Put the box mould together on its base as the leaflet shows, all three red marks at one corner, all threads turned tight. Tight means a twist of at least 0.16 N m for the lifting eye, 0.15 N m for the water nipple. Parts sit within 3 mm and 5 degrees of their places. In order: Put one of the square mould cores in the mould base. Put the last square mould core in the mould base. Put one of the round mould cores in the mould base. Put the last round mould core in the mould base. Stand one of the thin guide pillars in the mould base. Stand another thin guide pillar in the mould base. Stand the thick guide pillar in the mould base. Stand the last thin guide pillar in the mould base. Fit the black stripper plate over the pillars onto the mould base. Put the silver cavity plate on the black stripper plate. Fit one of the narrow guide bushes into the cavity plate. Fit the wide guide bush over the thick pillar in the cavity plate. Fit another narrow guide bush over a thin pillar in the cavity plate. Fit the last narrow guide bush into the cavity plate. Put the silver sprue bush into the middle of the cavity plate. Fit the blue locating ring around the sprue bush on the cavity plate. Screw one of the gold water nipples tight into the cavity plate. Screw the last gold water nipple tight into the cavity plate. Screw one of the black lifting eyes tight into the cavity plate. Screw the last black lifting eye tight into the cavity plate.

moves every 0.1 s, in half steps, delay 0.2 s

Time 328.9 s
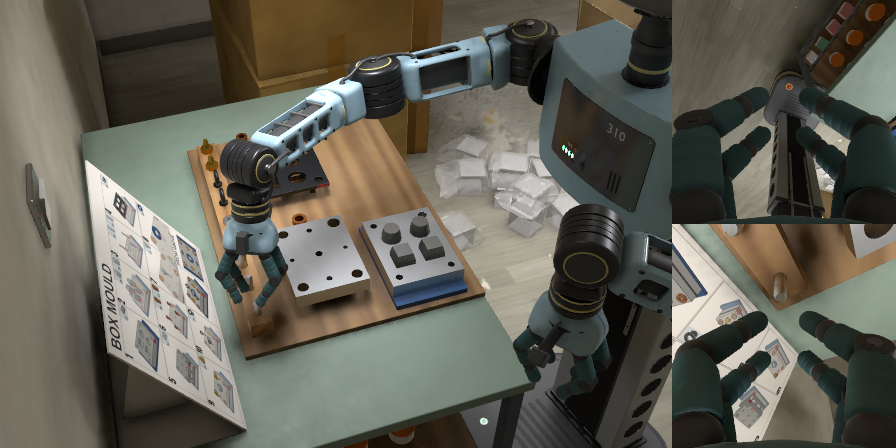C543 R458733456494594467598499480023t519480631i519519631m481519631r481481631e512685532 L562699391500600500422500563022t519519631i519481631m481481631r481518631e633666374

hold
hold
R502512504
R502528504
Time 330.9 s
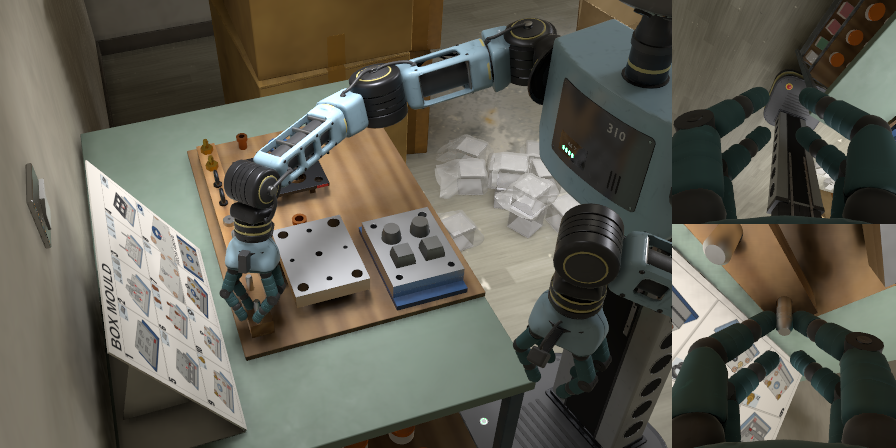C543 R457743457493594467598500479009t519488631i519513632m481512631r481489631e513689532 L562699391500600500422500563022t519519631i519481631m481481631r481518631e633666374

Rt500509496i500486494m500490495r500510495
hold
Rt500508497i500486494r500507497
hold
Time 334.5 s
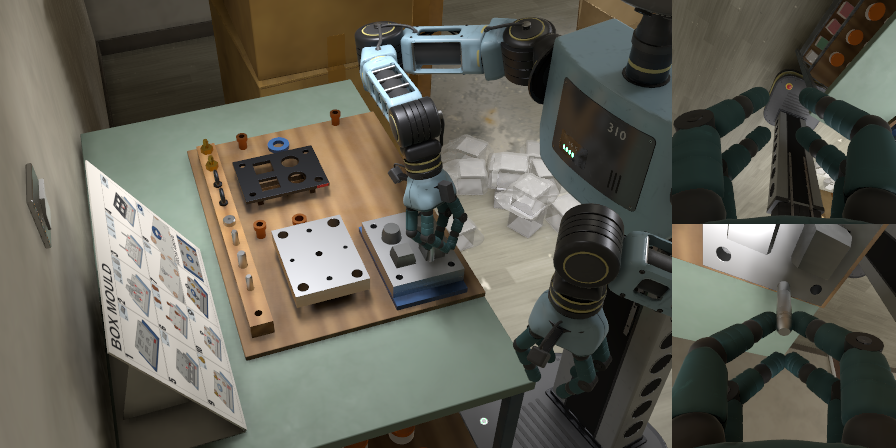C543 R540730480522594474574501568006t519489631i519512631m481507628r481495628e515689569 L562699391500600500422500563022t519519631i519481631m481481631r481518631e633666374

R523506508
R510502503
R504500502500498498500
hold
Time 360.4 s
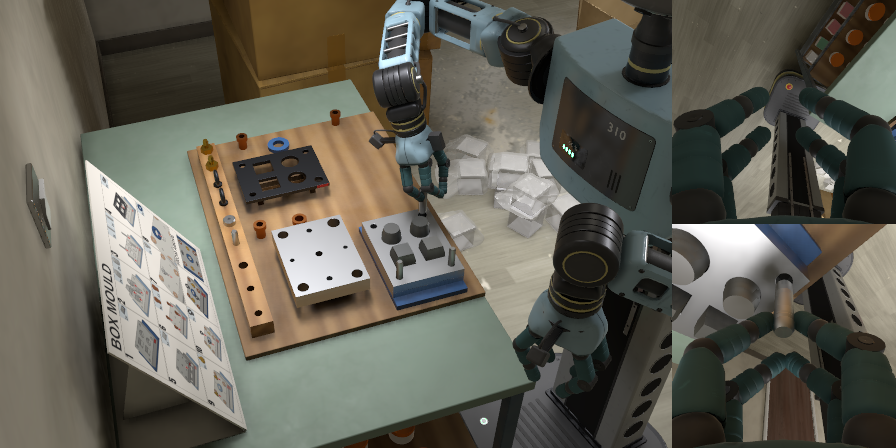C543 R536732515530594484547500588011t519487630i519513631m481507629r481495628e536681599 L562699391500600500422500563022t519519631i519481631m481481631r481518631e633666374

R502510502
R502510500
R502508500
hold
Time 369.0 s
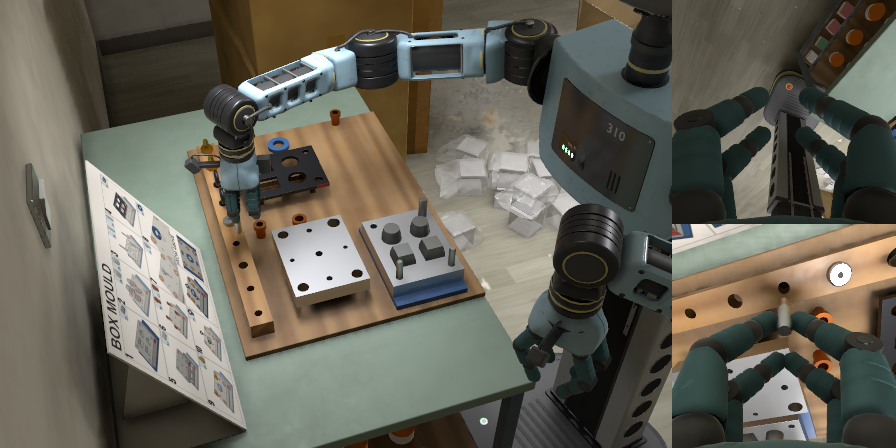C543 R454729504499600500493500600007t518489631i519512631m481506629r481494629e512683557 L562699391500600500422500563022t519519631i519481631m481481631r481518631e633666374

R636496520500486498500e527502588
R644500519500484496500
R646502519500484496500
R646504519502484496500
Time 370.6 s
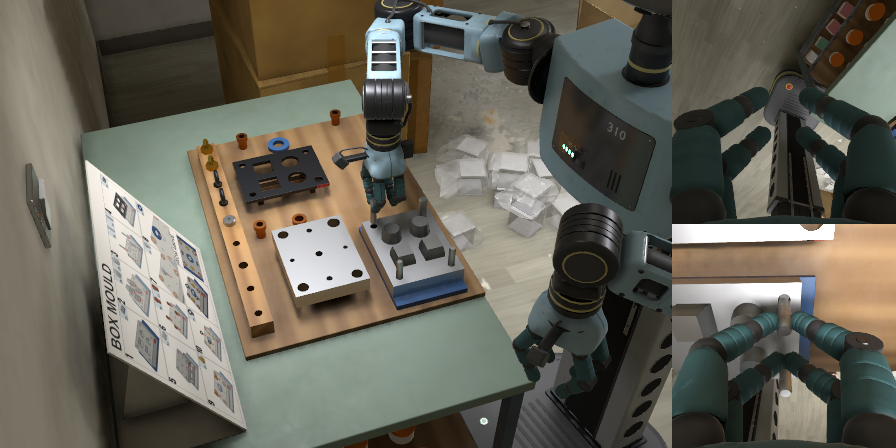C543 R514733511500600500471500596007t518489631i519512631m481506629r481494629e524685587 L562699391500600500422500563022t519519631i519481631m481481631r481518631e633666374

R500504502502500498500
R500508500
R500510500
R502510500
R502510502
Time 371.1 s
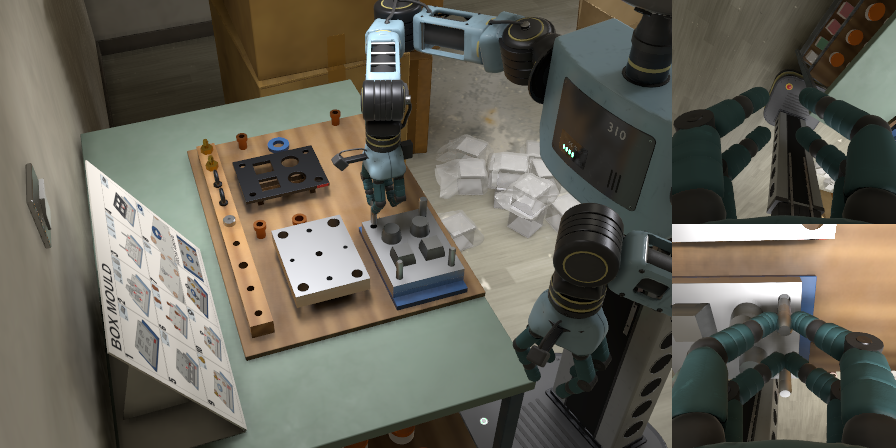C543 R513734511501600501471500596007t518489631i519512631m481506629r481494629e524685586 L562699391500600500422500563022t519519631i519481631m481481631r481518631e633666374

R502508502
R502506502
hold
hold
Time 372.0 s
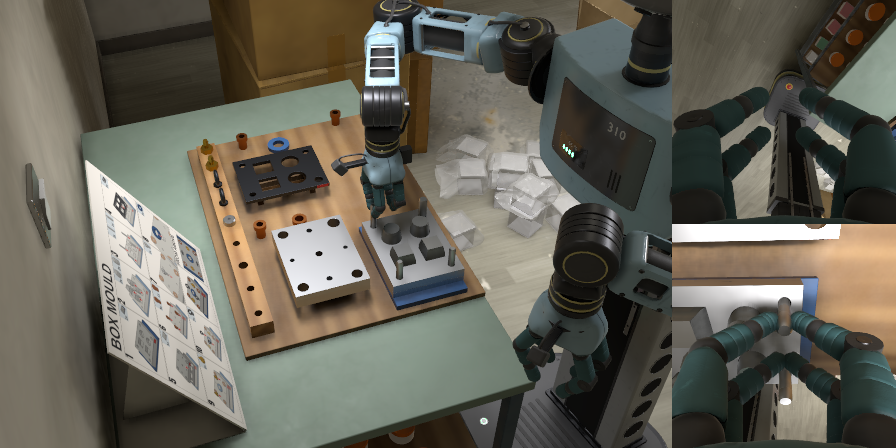C543 R513736511501600501471500596007t518489631i519512631m481506629r481494629e524686587 L562699391500600500422500563022t519519631i519481631m481481631r481518631e633666374

R502512500
R502514500
R502514500t500506498i500490496m500495498r500505498
Rt500502499i500496499m500498499r500502499
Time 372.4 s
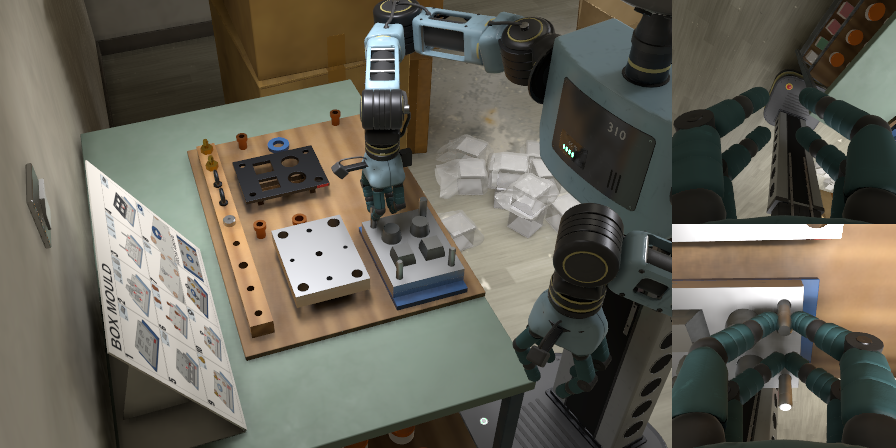C543 R514738511501600501471500596007t518489631i519512631m481506629r481494629e524686587 L562699391500600500422500563022t519519631i519481631m481481631r481518631e633666374

Rt500499500i500501500m500501500r500499500
Rt500497500i500503500m500503500r500497500
Rt500495500i500505500m500505500r500495500
Rt500494500i500506500m500507501r500492501
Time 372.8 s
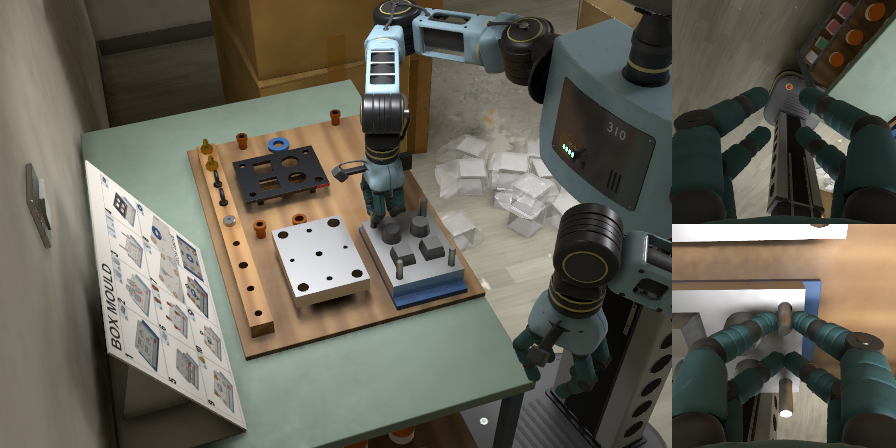C543 R514740511501600501471500596010t518487631i519514631m481508629r481493629e524687587 L562699391500600500422500563022t519519631i519481631m481481631r481518631e633666374

Rt500496500i500504500m500507502r500492502
Ri500502500m500506502r500493502
hold
Rm500503501
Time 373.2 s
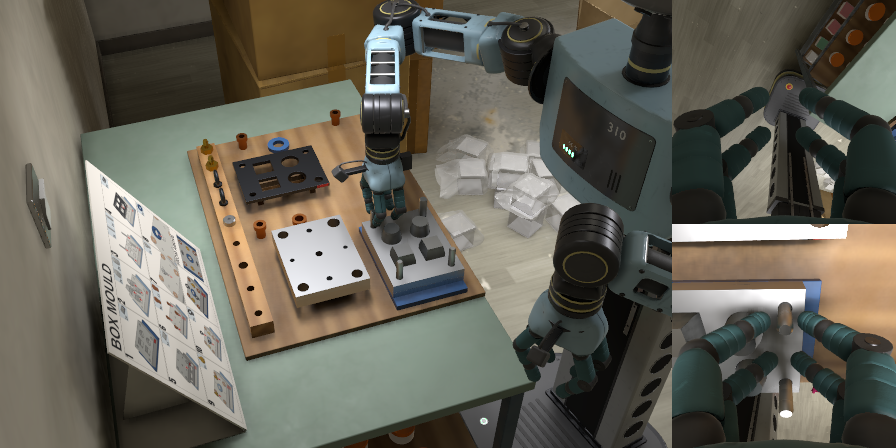C543 R514739511501600501471500596020t518482631i519519631m481515630r481485630e524687587 L562699391500600500422500563022t519519631i519481631m481481631r481518631e633666374

Rr500498500
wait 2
R502490502
R502478502
R502456502
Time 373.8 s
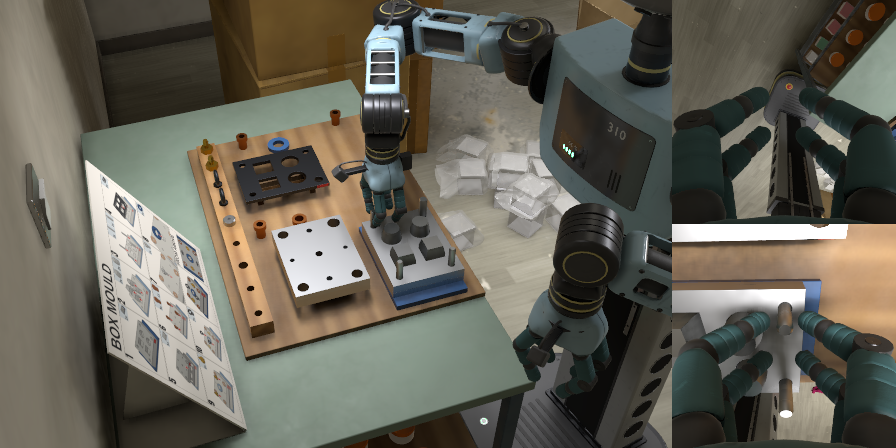C543 R514739511501600501471500596020t518482631i519519631m481518631r481482631e524687587 L562699391500600500422500563022t519519631i519481631m481481631r481518631e633666374

R502436502
R502422500
R502420500
R502442502
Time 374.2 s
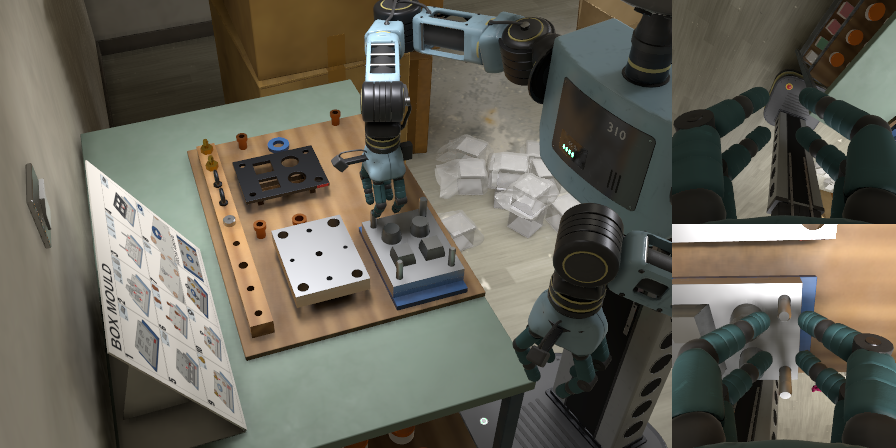C543 R514731511501600500471500596020t518482631i519519631m481518631r481482631e524684586 L562699391500600500422500563022t519519631i519481631m481481631r481518631e633666374

R502466502
hold
hold
hold
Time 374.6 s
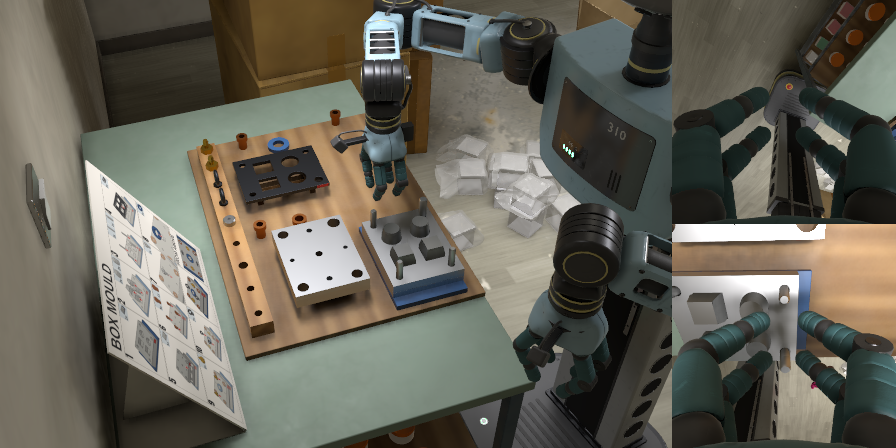C543 R514723511501600501471500596020t518482631i519519631m481518631r481482631e523683586 L562699391500600500422500563022t519519631i519481631m481481631r481518631e633666374

hold
B499496498
B495484493
R500500504500500500500 B489469485
B485457479
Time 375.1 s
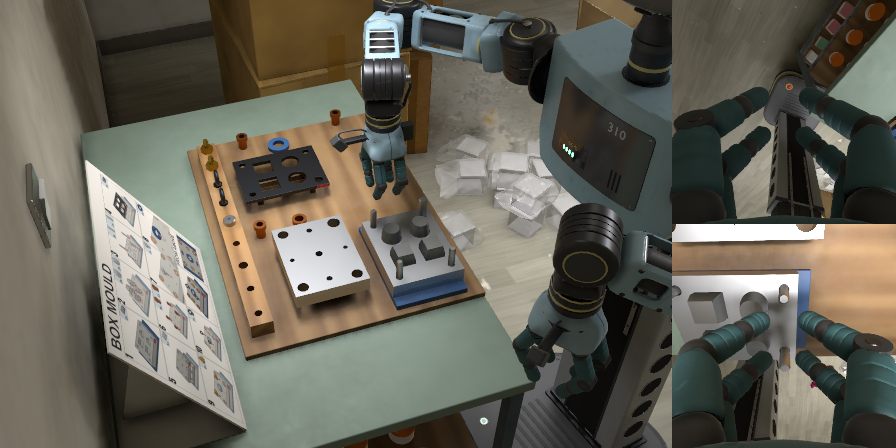C543 R514723512501600501471499596020t518482631i519519631m481518631r481482631e523683589 L561700392500600501423500563022t519519631i519481631m481481631r481518631e632666377

B483452477
B484453478
B487462482
B492477489
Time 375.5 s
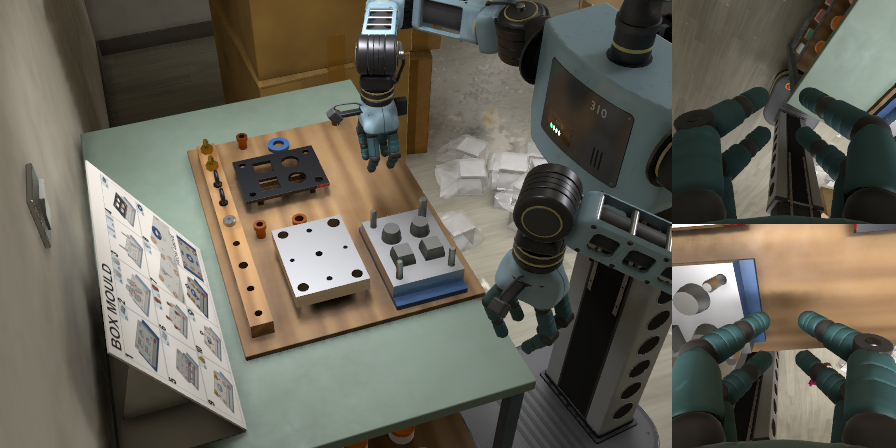C543 R511723539501600500477500597020t518482631i519519631m481518631r481482631e526683615 L552699417500600500427501568022t519519631i519481631m481481631r481518631e621666396

hold
hold
hold
hold
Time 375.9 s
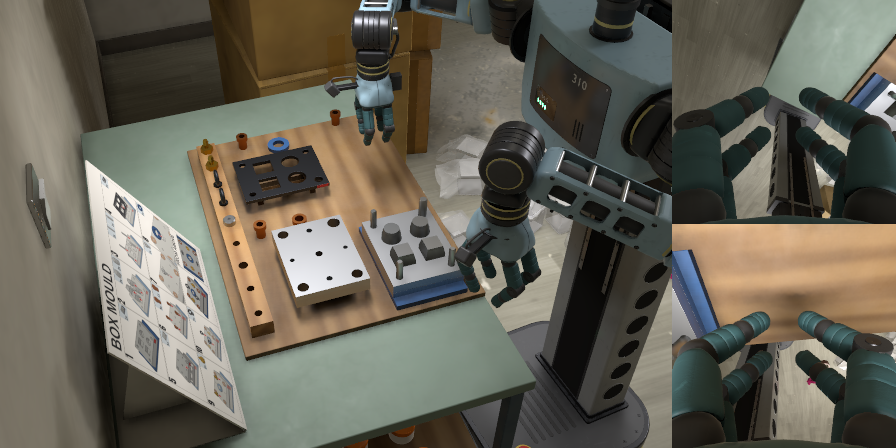C543 R511723550501600500479500598020t518482631i519519631m481518631r481482631e527683622 L548699426501600500428500570022t519519631i519481631m481481631r481518631e618666402

hold
hold
hold
hold
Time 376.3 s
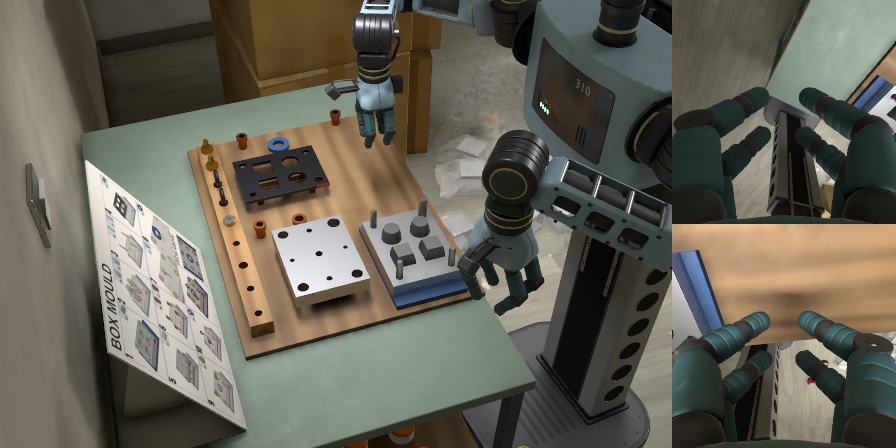C543 R511723550501600501479500598020t518482631i519519631m481518631r481482631e527683622 L549699426500600500428500570022t519519631i519481631m481481631r481518631e618666402

hold
hold
hold
R464510507500532500500t500495500i500504500m500505500r500495500
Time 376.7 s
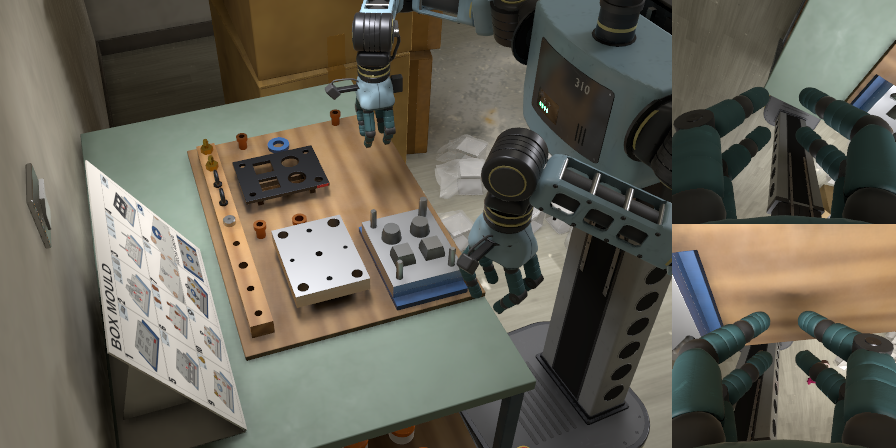C543 R511723549501600501479499598020t518482631i519519631m481518631r481482631e527683622 L549699425500600500428500570022t519519631i519481631m481481631r481518631e618666402

R425520510500566500500t500490500i500510500m500510500r500490500
R393530512500592502500i500509500m500510500
R383534515500602502500
R379536517500604504500
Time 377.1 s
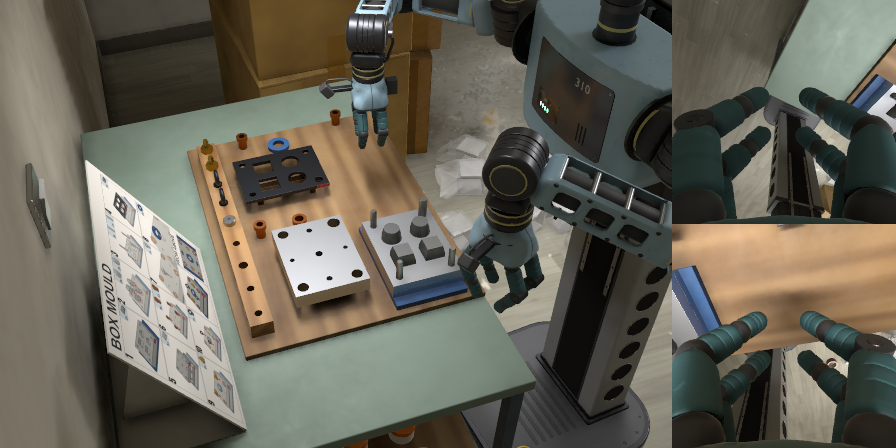C543 R504725550502600500499500600032t518476631i519524631m481523631r481477631e526684621 L549699426500600500428500570022t519519631i519481631m481481631r481518631e618666402

R379536517500606504500
R381534515500606504500
R383536515500604504500
R393540514502596504500
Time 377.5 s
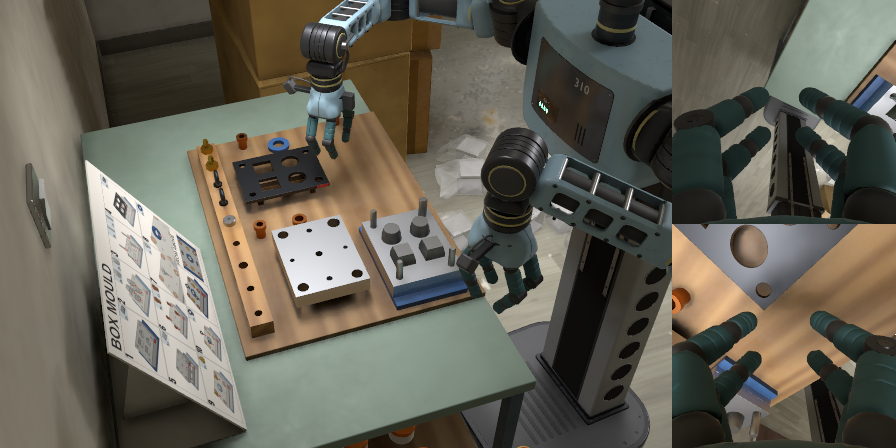C543 R485731552502600500554499584039t518472631i519528631m481528631r481472631e523686616 L549699426500600500428500570022t519519631i519481631m481481631r481518631e618666402

R405542513502584504500
R427538512502566504500
R448530508500548504500
R470518504500528504500
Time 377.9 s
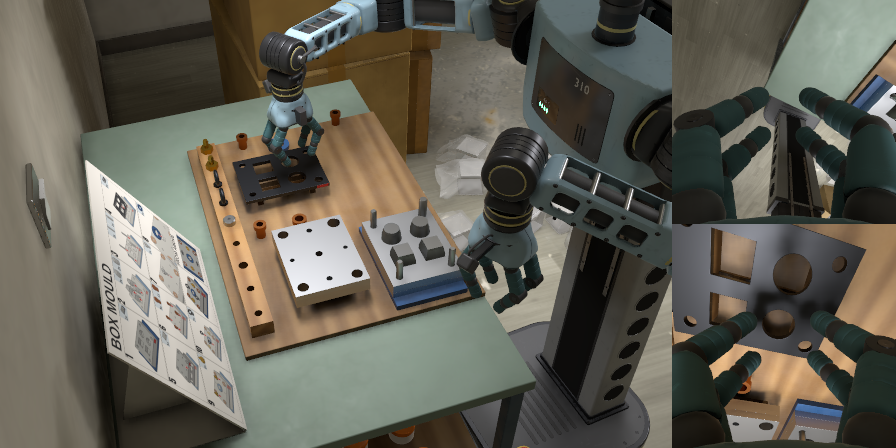C543 R467737554501600500589499546040t518472631i519528631m481528631r481472631e519688609 L549699426500600500428500570022t519519631i519481631m481481631r481518631e618666402

hold
hold
hold
hold
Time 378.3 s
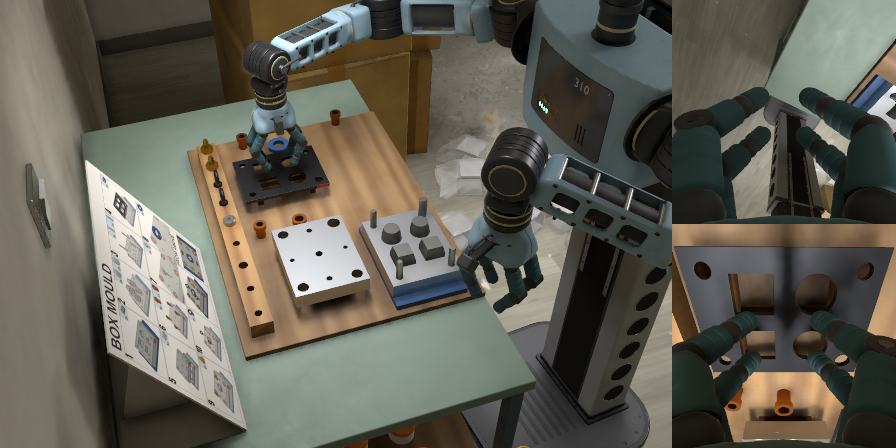C543 R462740555500600500595500531040t518472631i519528631m481528631r481472631e518689607 L549699426500600500428500570022t519519631i519481631m481481631r481518631e618666402

R502512502
R504528502
R504542504
R504546502
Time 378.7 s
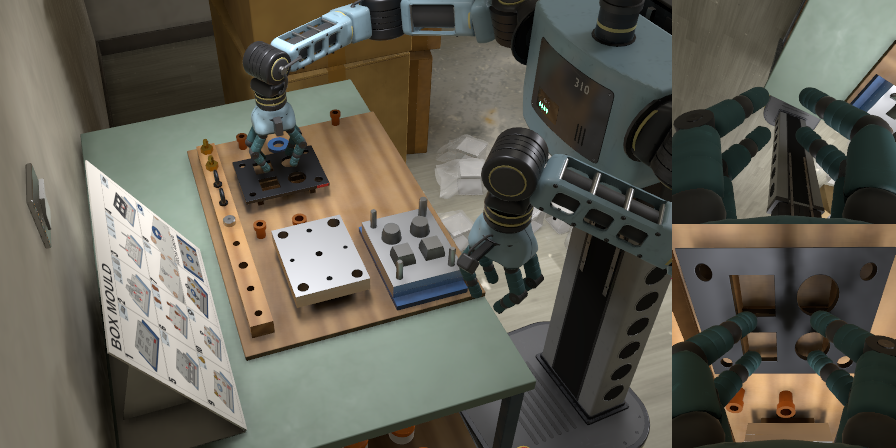C543 R462742555500600500595500531040t518472631i519528631m481528631r481472631e519690607 L549699426500600500428500570022t519519631i519481631m481481631r481518631e618666402

R502542502
R502532500
R502520500
hold
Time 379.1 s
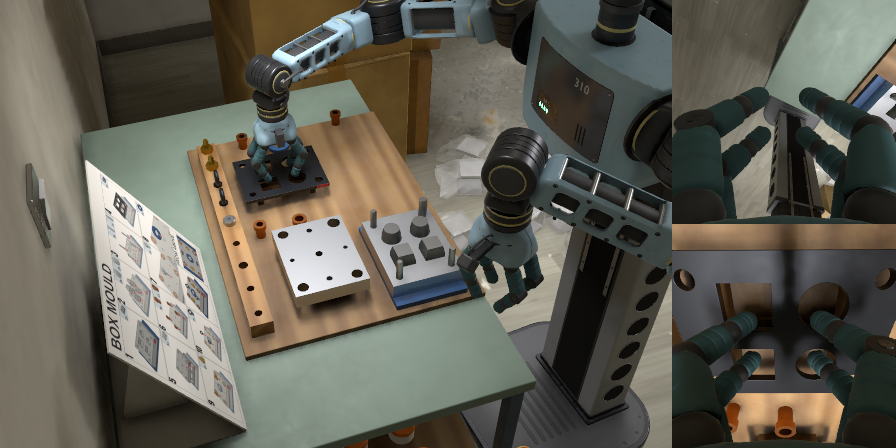C543 R462749555500600500595500531040t518472631i519528631m481528631r481472631e519692607 L549699426500600500428500570022t519519631i519481631m481481631r481518631e618666402

hold
Rt500506500i500493500m500494500r500506500
Rt500512500i500487500m500488500r500512500
Rt500512500m500488500
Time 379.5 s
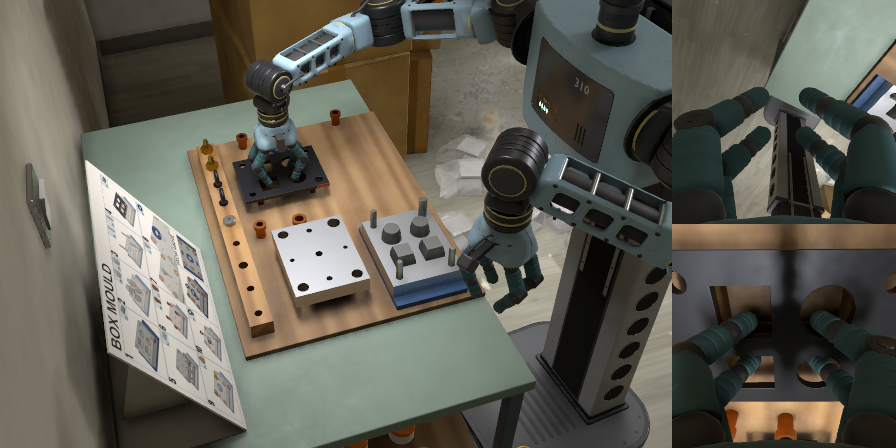C543 R462750555500600500595500531038t518473631i519527631m481528631r481473631e519693607 L549699426500600500428500570022t519519631i519481631m481481631r481518631e618666402

Rt500512500i500487500m500487500r500512500
Rt500503499i500494498m500494498r500505499
Rt500511495i500481491m500482492r500517493
Rt500521488i500466479m500468480r500531481
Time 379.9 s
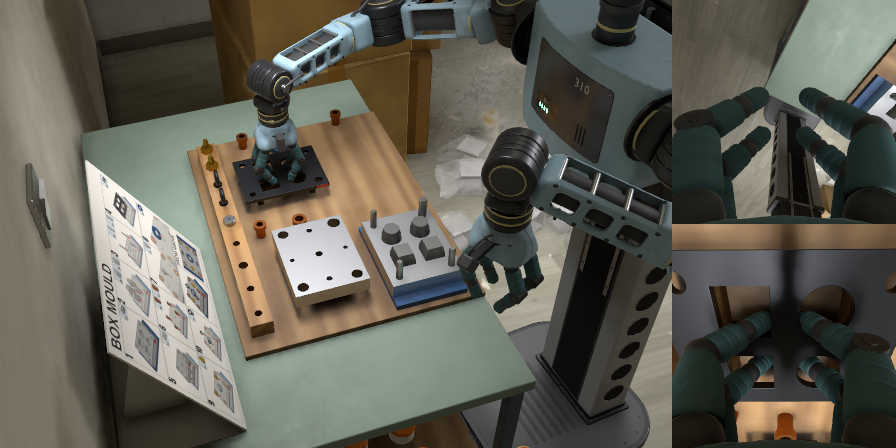C543 R462750555500600500595500531016t518484632i519517632m481517632r481484631e519693607 L549699426500600500428500570022t519519631i519481631m481481631r481518631e618666402

Rt500527484i500460472m500461473r500538474
Rr500537474
Rt500525486
Ri500461472
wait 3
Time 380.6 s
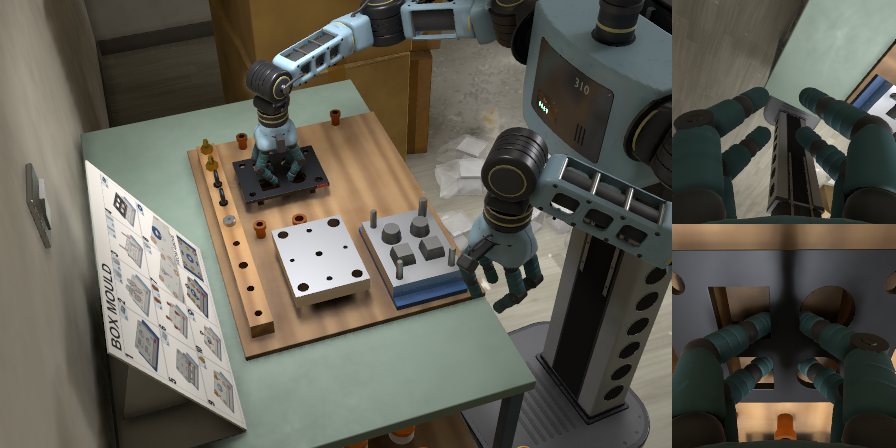C543 R462751555500600500595500531013t518486630i519515631m481515630r481486630e519693607 L549699426500600500428500570022t519519631i519481631m481481631r481518631e618666402

R502482502
R504468500
R511448493500494500500
R525434482500486500500
R547428464500472500500
R566434447500460500500e496480498
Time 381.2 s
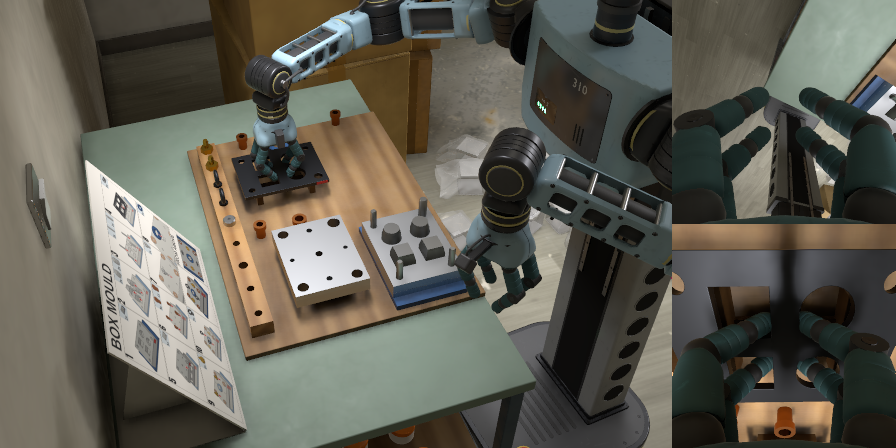C543 R463745554500600500594500533013t518486630i519515631m481515630r481486630e519691607 L548699426501600500428500570022t519519631i519481631m481481631r481518631e618666402

R585446429500446500500e493482492
R598458416500434500500
R609466409500428500500
R613468407500424500500
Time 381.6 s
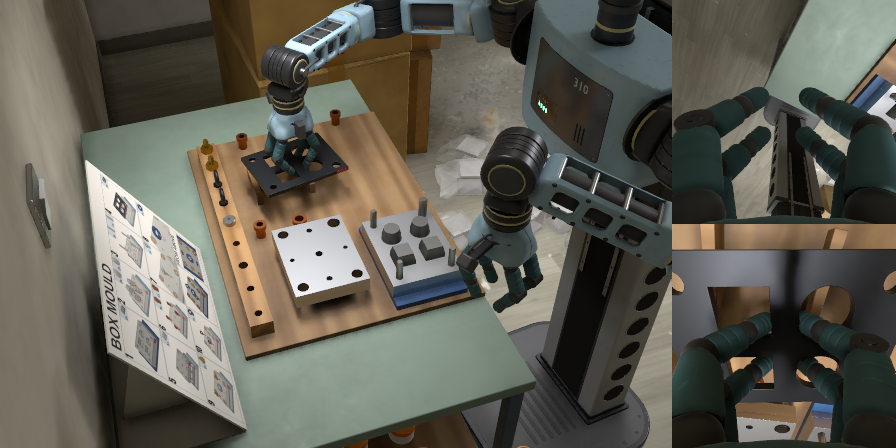C543 R474737544500600500582500557013t518486630i519515631m481515630r481486630e518688607 L548699426501600500428500570022t519519631i519481631m481481631r481518631e618666402

R617468405500424498500
R615468405500424498500
R615470405500424498500
R615470405500424498500
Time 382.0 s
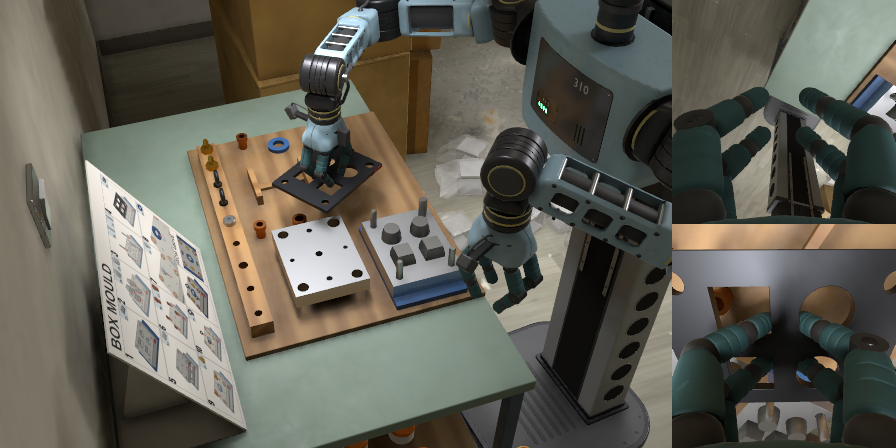C543 R492733529499600500552500585013t518486630i519515631m481515630r481486630e516688601 L548699426501600500428500570022t519519631i519481631m481481631r481518631e618666402

R615470405498424500500
R615468407498424500500
R611472409498426500500e487484405
R606480416500430498500e489470411
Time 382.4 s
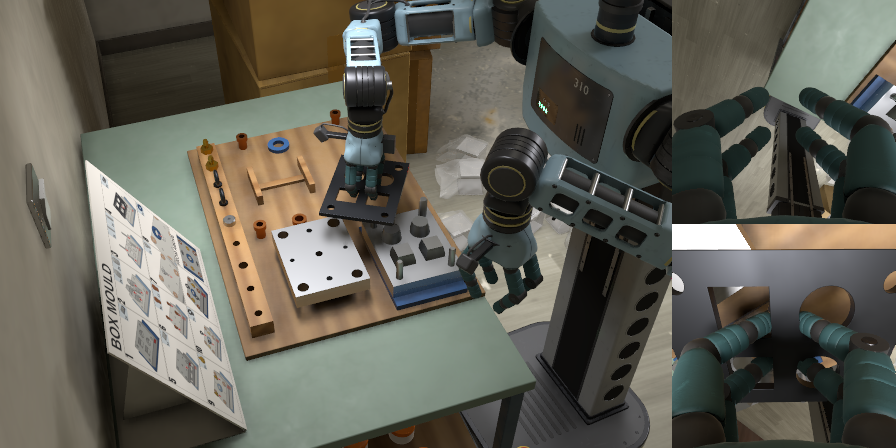C543 R510729514499600500512500599013t518486630i519515631m481515630r481486630e513688589 L548699425501600500428500570022t519519631i519481631m481481631r481518631e618666402

R589496429500442498500e496480418
R572510444500454498500e499492438
R547522464498470500500e503506458
R529524480498482500500e502510478
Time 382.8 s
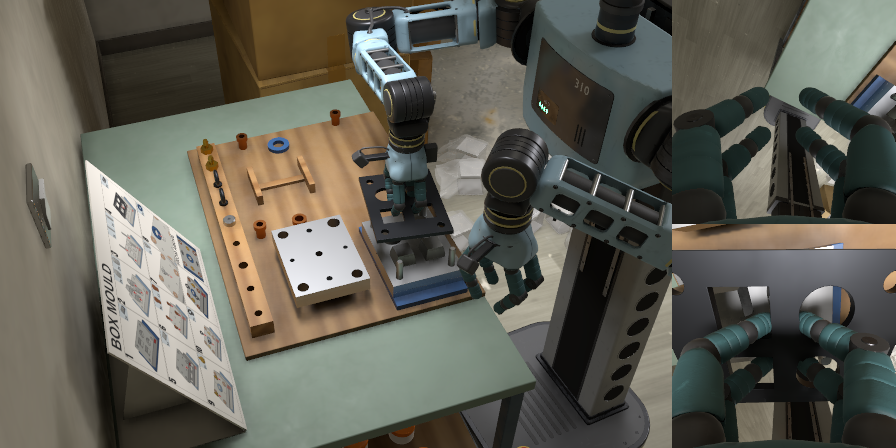C543 R525729501499600501478499597013t518486630i519515631m481515630r481486630e512685575 L549699425500600500428500570022t519519631i519481631m481481631r481518631e618666402

R513516493e501508492
Re502506494
R504498502
hold
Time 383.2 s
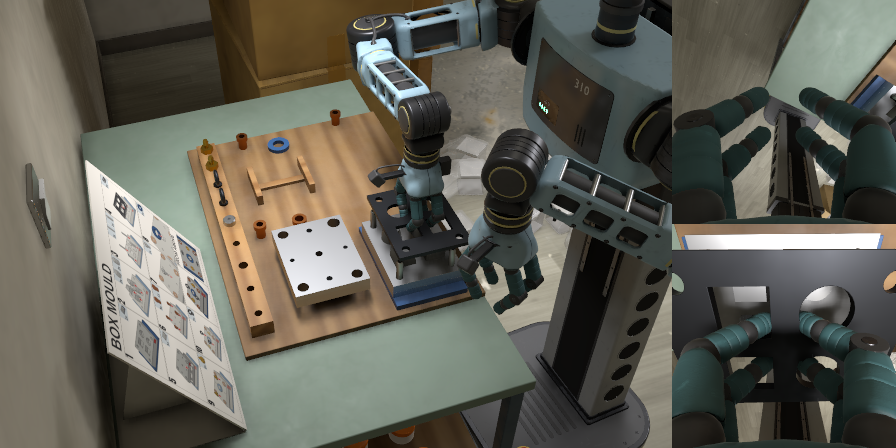C543 R528733498499600500470500595013t518486630i519515631m481515630r481486630e512687572 L549699425500600500428500570022t519519631i519481631m481481631r481518631e618666402

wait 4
R500492504
hold
hold
R502500504502498500500
R502508502
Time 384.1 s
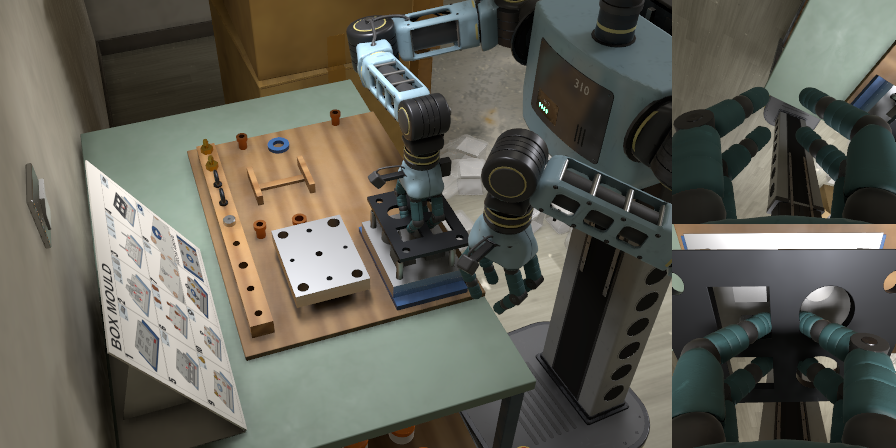C543 R528733498499600500470500595013t518486630i519515631m481515630r481486630e512687572 L549699425500600500428500570022t519519631i519481631m481481631r481518631e618666402

R502514502504498500500
R502518502t500518491i500468481m500469482r500529483
R502512502t500507497i500488495m500489495r500511495
Rt500499500i500501500m500501500r500499500
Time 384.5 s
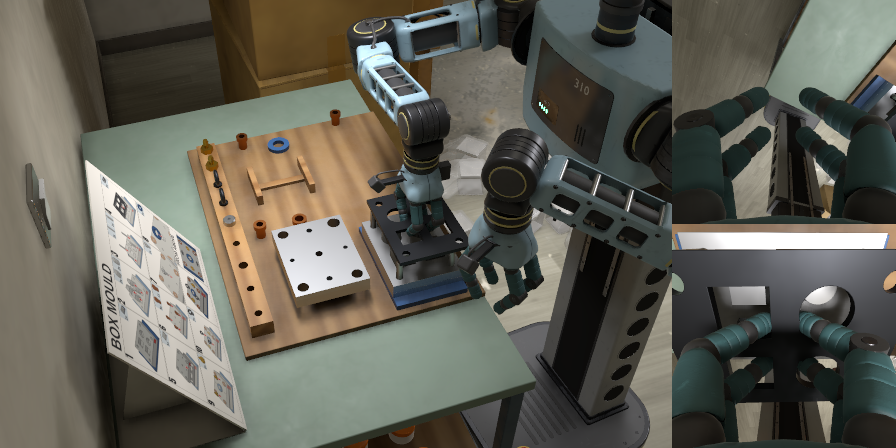C543 R528736498500600502469498595013t518486630i519515631m481515630r481486630e512688572 L549699425500600500428500570022t519519631i519481631m481481631r481518631e618666402

Rt500497500i500503500m500503500r500497500
Rt500495500i500505500m500505500r500495500
Rt500492501i500507500m500507500r500493501
Rr500493501
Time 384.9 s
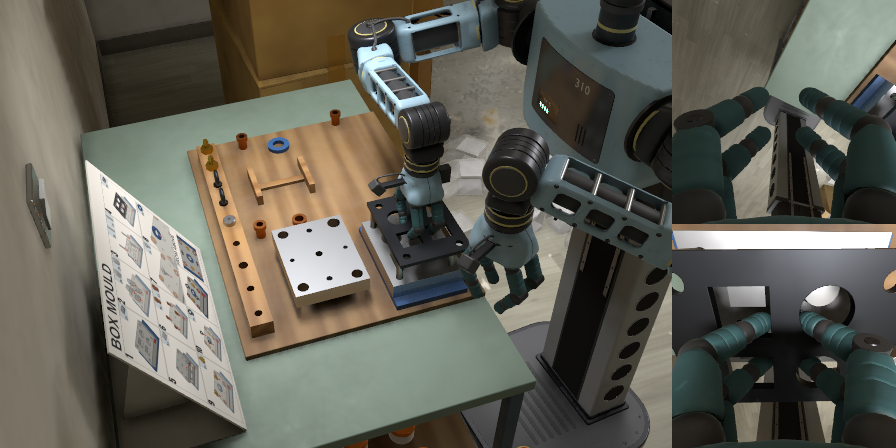C543 R529736498500600502469498595020t518483630i519519631m481518631r481483630e512689571 L549699425500600500428500570022t519519631i519481631m481481631r481518631e618666402

Rt500496501i500504500m500504500r500495501
Rr500498500
Rr500499500
hold
hold
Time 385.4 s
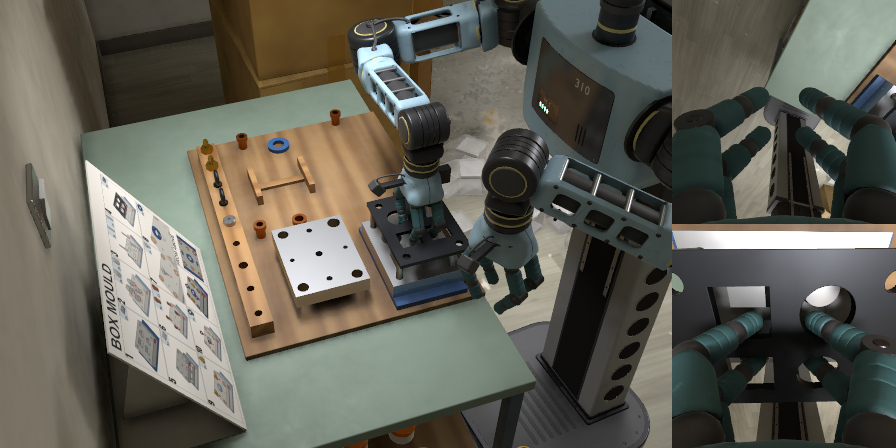C543 R529736498500600502469498595032t518476631i519524631m481524631r481476631e512689571 L549699425500600500428500570022t519519631i519481631m481481631r481518631e618666402

R500486504 L494510531508484493500
R500472504 L486524557515468487500
R500448504500502500500 L480534580523456482500
R500432504500506498500 L477538588527450482500
R501428508501518492500e496454500 L479538588529450484500
R499436514503532486500t500505500i500495500m500496500r500505500e495450512 L479538588529448486500
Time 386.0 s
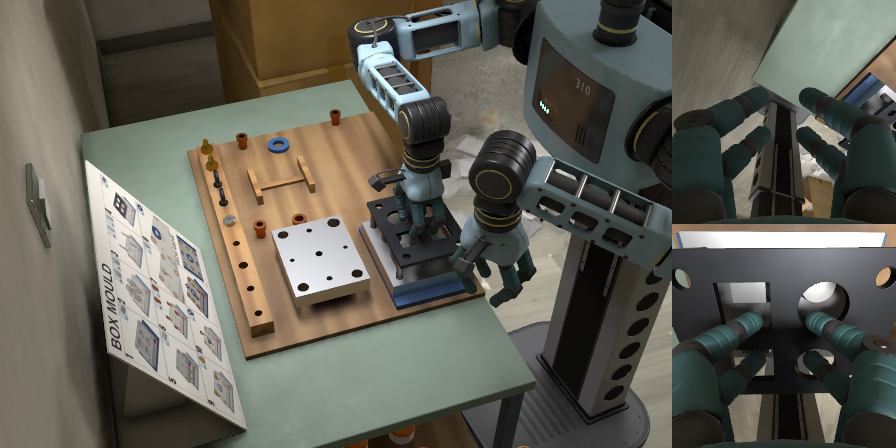C543 R528731498500600502470498595032t518476631i519524631m481524631r481476631e512686571 L547703434506599509418500557022t519519631i519481631m481481631r481518631e612667403

R496456524504552476500 L481538586531448488500
R493474533502570468500m500496500 L479540586533448489500
R489488539497586462500t500502499i500496499m500497499r500504499 L479540586534448493500e494522498
R485498545493596458500t500507498i500489497m500490497r500511497 L479540586534448495500e498520498
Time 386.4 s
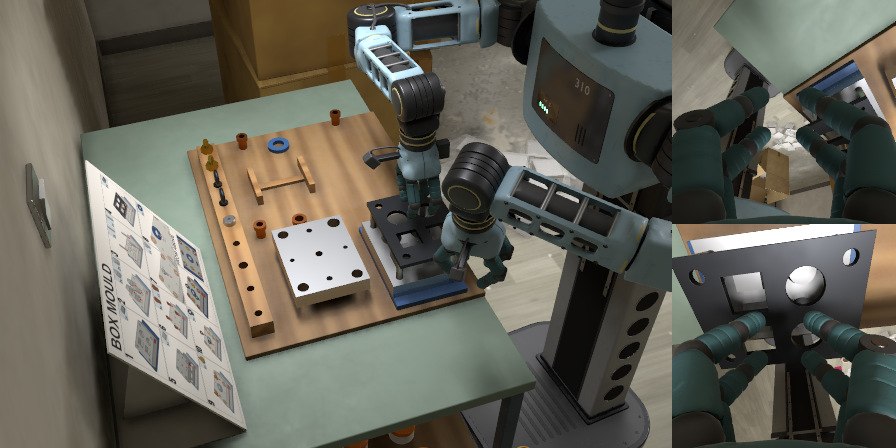C543 R528722500509600502488499599024t518480631i519521631m481521631r481480631e511680575 L543710448509596527405500532022t519519631i519481631m481481631r481518631e607669404

R486506551487602457500t500500501i500499500m500499500r500500501 L482540584534448497500e508520495
R484508555481604457500t500499501r500498501 L484540581534450499500
R484510557475604460500m500503502 L486540575532452504500
R483512560471602464500i500503501 L487542567528456504500
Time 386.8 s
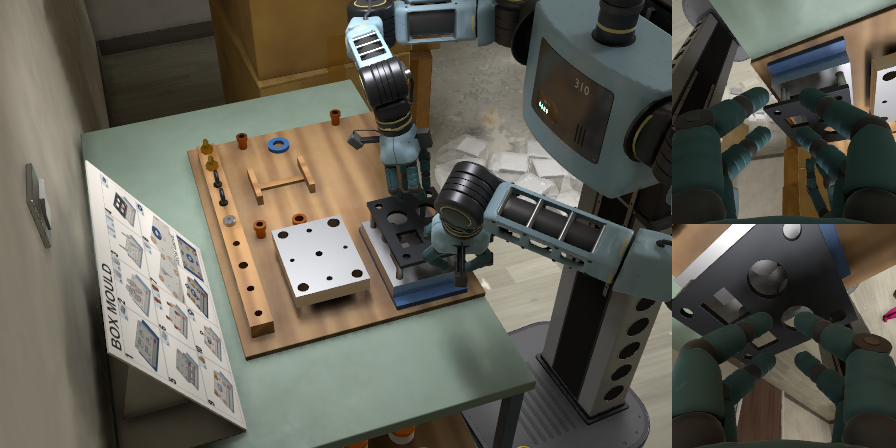C543 R526722507529595487541500591015t518484631i519515630m481516630r481485630e513685592 L539716462502589546400501504022t519519631i519481631m481481631r481518631e607673403

R484516557468594470500 L491542559525462506500
R488522553468584478500 L492538551521468506500
R491524543475566484500 L495532537516474505500
R494520531481548489500 L498522524512482503500
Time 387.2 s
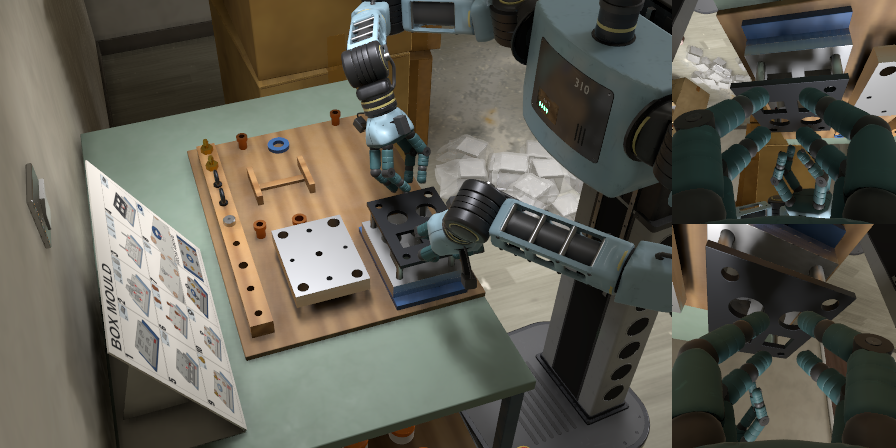C543 R523724515529584454584501555021t518481631i519519631m481519631r481481631e524688617 L536723473488581557402500480022t519519631i519481631m481481631r481518631e609677403

R497512516490528495500 L499512514
L500506506
R502502502498504500500
hold
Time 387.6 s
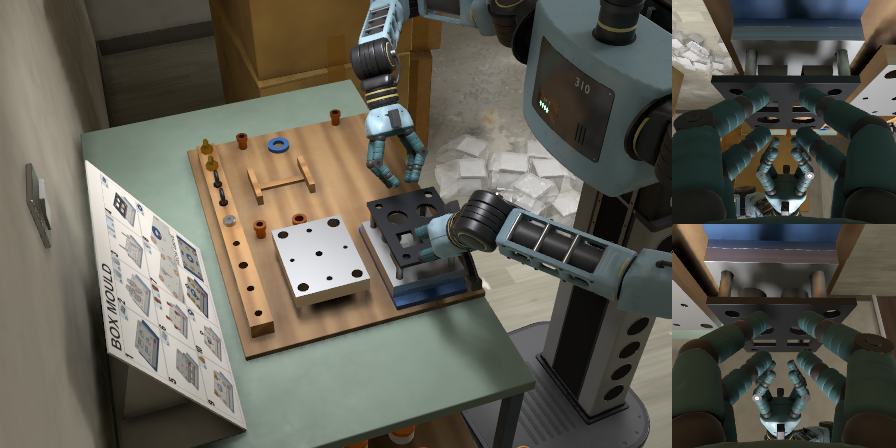C543 R522727520520577439595500531021t518481631i519519631m481519631r481481631e532687627 L535727477482577561404501471022t519519631i519481631m481481631r481518631e610679403

R502500502
hold
hold
hold
